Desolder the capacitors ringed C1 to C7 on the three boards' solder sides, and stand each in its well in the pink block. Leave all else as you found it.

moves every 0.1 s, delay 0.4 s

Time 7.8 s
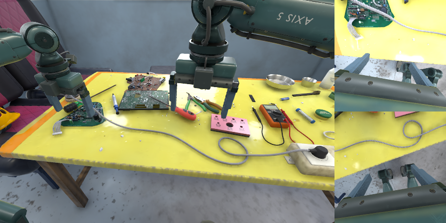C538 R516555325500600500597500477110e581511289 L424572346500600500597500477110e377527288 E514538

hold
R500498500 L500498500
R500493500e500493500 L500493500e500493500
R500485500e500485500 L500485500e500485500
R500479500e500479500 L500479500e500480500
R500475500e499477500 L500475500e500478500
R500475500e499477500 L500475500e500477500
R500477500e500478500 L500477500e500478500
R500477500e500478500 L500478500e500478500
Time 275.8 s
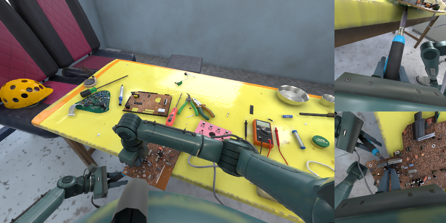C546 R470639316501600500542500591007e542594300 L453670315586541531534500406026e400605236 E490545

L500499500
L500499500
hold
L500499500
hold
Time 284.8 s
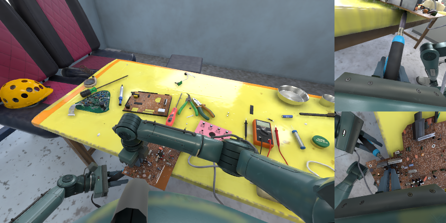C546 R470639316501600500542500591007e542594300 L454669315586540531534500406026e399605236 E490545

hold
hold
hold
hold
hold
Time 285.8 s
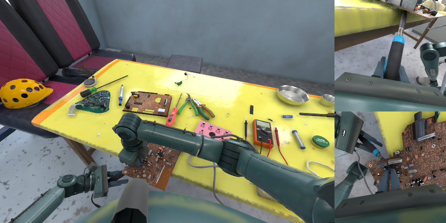C546 R470639316501600500542500591007e542594300 L454669315586540531534500406026e399605236 E490545

hold
hold
hold
hold
hold
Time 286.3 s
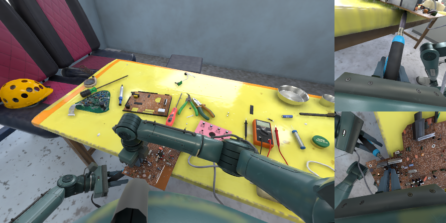C546 R470639316501600500542500591007e542594300 L454669315586540531534500406026e399605236 E490545

hold
hold
hold
hold
hold
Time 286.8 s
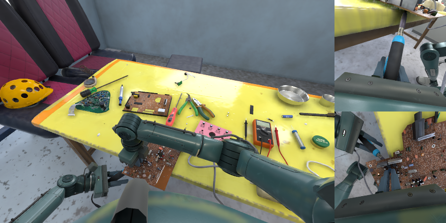C546 R470639316501600500542500591007e542594300 L454669315586540531534500406026e399605236 E490545

hold
hold
hold
hold
hold
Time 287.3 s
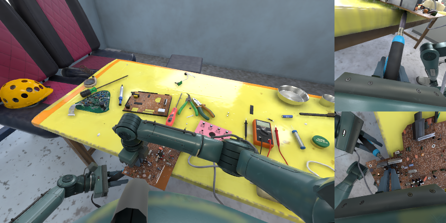C546 R470639316501600500542500591007e542594300 L454669315586540531534500406026e399605236 E490545

hold
hold
hold
hold
hold
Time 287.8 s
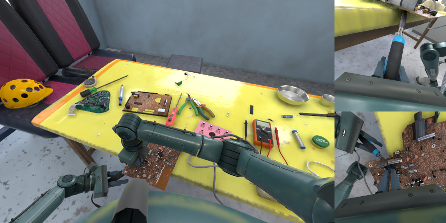C546 R470639316501600500542500591007e542594300 L454669315586540531534500406026e399605236 E490545

hold
hold
hold
hold
hold
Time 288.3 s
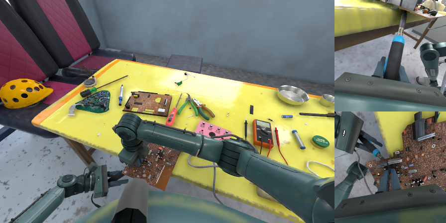C546 R470639316501600500542500591007e542594300 L454669315586540531534500406026e399605236 E490545

hold
hold
hold
hold
hold
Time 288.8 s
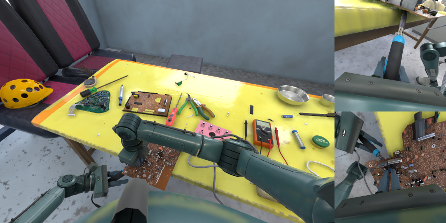C546 R470639316501600500542500591007e542594300 L454669315586540531534500406026e399605236 E490545

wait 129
R500498500 L500500500
R500497500 L500501500
R500497500 L500502500
hold
hold
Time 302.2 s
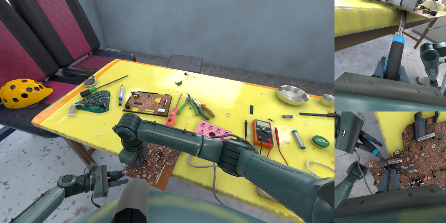C546 R470639316501600500542500591007e542594300 L454669315586540531534500406026e399605236 E490545

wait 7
R500500500
hold
R500501500
L500500500
R500501501
hold
R500500500
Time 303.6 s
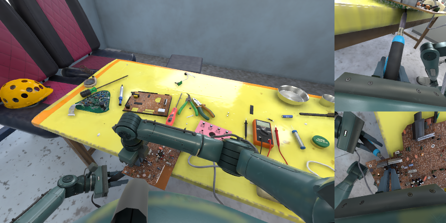C546 R470639316501600500542500591007e542593300 L454669315586540531534500406026e400606236 E490545

hold
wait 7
L499501500
L499501499499499500500
hold
hold
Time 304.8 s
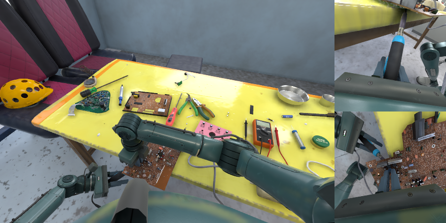C546 R470639317501600500542500591007e542594300 L454669315586540531534500406026e400606236 E490545

hold
hold
L500500499
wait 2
L501499500
L501498500
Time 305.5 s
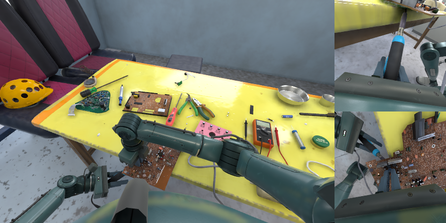C546 R470639317501600500542500591007e542594300 L453670315586541531534499406026e400606236 E490545

hold
hold
L500499500
hold
L500499500
L500499500
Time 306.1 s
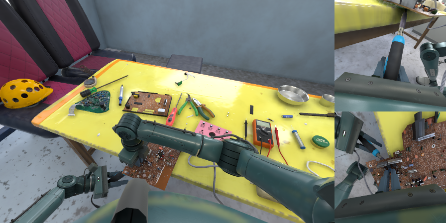C546 R470639317501600500542500591007e542594300 L453669315586541531534499406026e400605235 E490545

L500499500
L500499500
L500499500
L500499500
L500499500
R500500500 L500500500
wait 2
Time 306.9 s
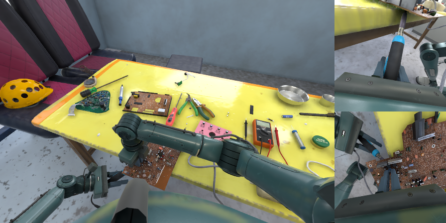C546 R470639317501600500542500591007e542594300 L453669315586541531534499406026e399605235 E490545

hold
hold
hold
hold
L500499500
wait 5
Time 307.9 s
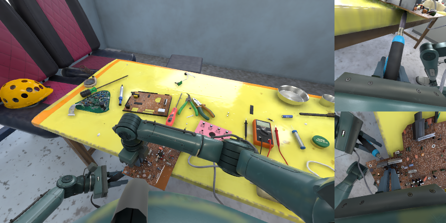C546 R470639317501600500542500591007e542594300 L453669315586541531534499406026e399605235 E490545

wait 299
R500498500 L500500500
R500497500 L500501500
R500497500 L500502500
hold
hold
hold
hold
hold
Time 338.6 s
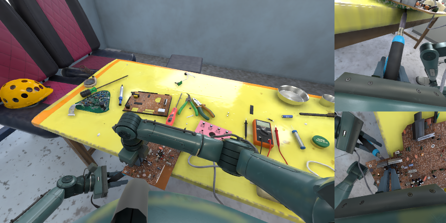C546 R470639317501600500542500591007e542593300 L453669315586541531534499406026e399605235 E490545

hold
hold
hold
hold
hold
R500500500
R500501500
hold
R500501500
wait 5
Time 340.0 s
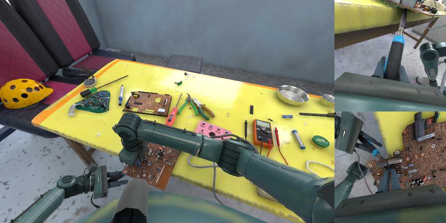C546 R470639317501600500542500591007e542594300 L453669315586541531534499406026e399605235 E490545

hold
hold
hold
L501501500
hold
L501501500500500501500
L502500500
L502500500501500500500
L501501499
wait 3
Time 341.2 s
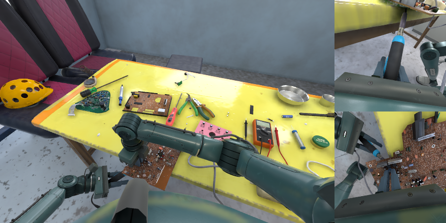C546 R470639317501600500542500591007e542594300 L454670315586541531534500406026e400605235 E490545

L500500501
hold
L500499501
hold
L500499501
L500499501
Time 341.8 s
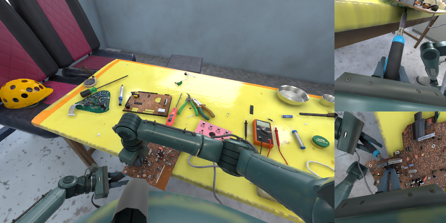C546 R470639317501600500542500591007e542594300 L454670315586541531534500406026e400606235 E490545

L500498500
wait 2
L500499500
hold
L500499500
hold
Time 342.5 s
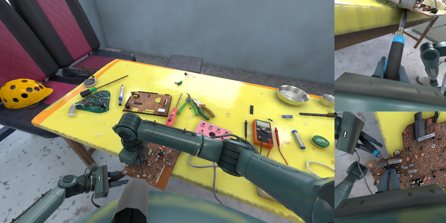C546 R470639317501600500542500591007e542594300 L454669315586541531534500406026e400606235 E490545

L500499500
hold
L500499500
L500499500
L500499500
L500499500
hold
L500499500
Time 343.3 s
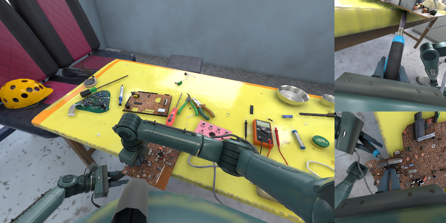C546 R470639317501600500542500591007e542594300 L454669315586541531534500406026e399605235 E490545

L500498500
L500500500
hold
hold
hold
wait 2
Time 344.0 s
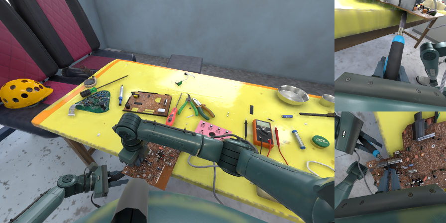C546 R470639317501600500542500591007e542594300 L454669315586541531534500406026e399605235 E490545

hold
L500499500
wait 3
L500500500
hold
R500500500 L501501500
hold
L501501499
L500501499
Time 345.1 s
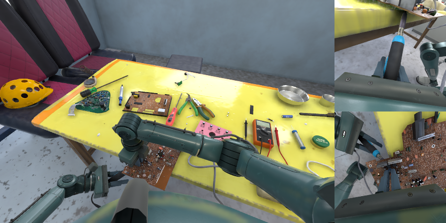C546 R470639317501600500542500591007e542594300 L454668315586541531534500406026e399605235 E490545

L500501500499499499500
hold
hold
hold
L501499499
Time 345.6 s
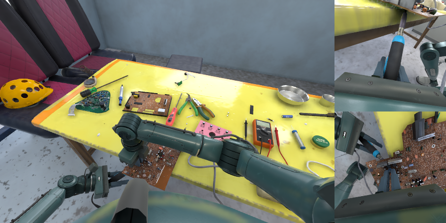C546 R470639317501600500542500591007e542594300 L454669315586541531534500406026e400606235 E490545

hold
L501500499
hold
L501499499
hold
L500499500
hold
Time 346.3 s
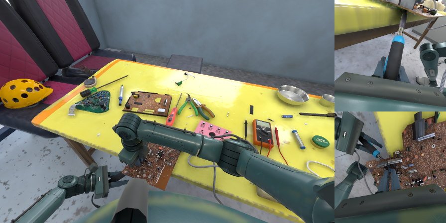C546 R470639317501600500542500591007e542594300 L454669314586541531534499406026e400606235 E490545

hold
L500499500
L500498500
R500500500 L500500500
hold
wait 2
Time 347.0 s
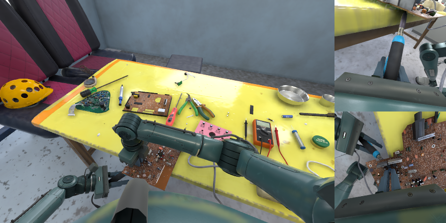C546 R470639317501600500542500591007e542594300 L454669314586541531534499406026e399606235 E490545

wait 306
R500498500 L500500500
R500497500 L500501500
R500497500
L500501500
hold
hold
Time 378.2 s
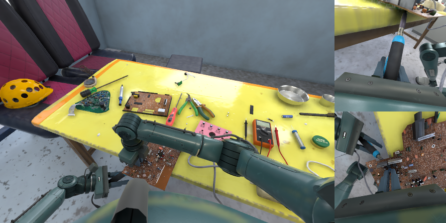C546 R470639317501600500542500591007e542593300 L454669314586541531534499406026e400606235 E490545

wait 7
R500500500
hold
R500501500
R500501500
R500501500
hold
hold
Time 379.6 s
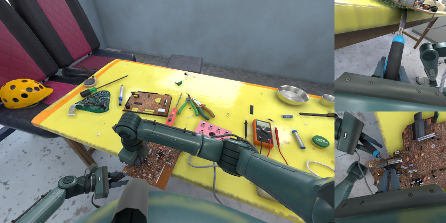C546 R470639317501600500542500591007e542593300 L454669314586541531534499406026e400606235 E490545

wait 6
L501502500501500499500
L501503500501500498500
L500505500501500497500
L498507497502500496500
L495508487502499496500
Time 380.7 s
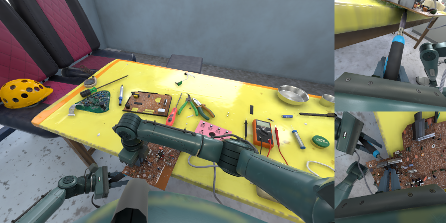C546 R470639317501600500542500591007e542594300 L454669314586540531534499406026e400606235 E490545

L491508476
L487508467501500499500
L486506465
L488504472
L493502482
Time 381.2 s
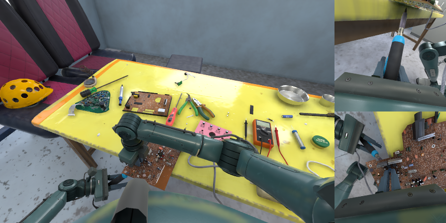C546 R470639317501600500542500591007e542594300 L453673310588535532534500406026e402608232 E490545

L497501491
hold
hold
hold
hold
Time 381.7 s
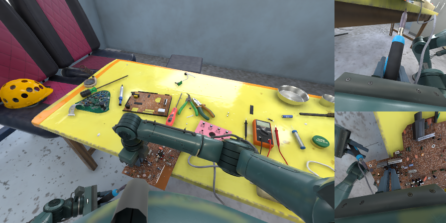C546 R470639317501600500542500591007e542594300 L447675296588534532533501406026e400606223 E490545

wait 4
L502499506500499500500
L504498513
L506496523
L508495531499499500500e504501525
L510493533
L509493528
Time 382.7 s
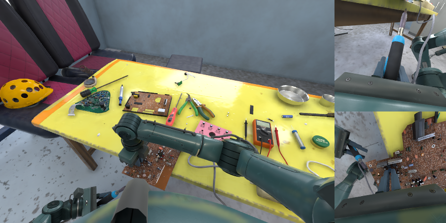C546 R470639317501600500542500591007e542594300 L447675297588534532534501406026e400607223 E490545

L508494519
L506494510
L504495504
L502497501
L501499500
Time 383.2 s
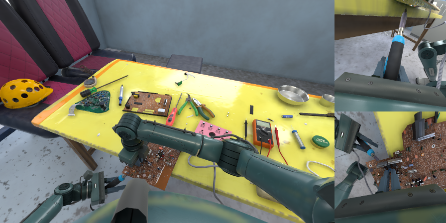C546 R470639317501600500542500591007e542594300 L452672313588534532534500406026e403607236 E490545

hold
hold
hold
L500499499
hold
